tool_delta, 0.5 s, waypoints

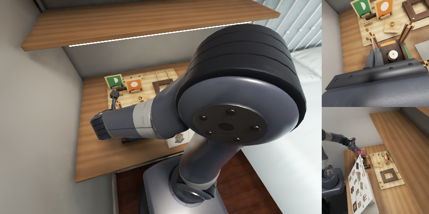R -190 492 342, -16 71 69, 97 0 23, 3. Base. Camera 655, 0 80 60, 100 0 0

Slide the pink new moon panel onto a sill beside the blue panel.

R490500510500500500497 B500500500
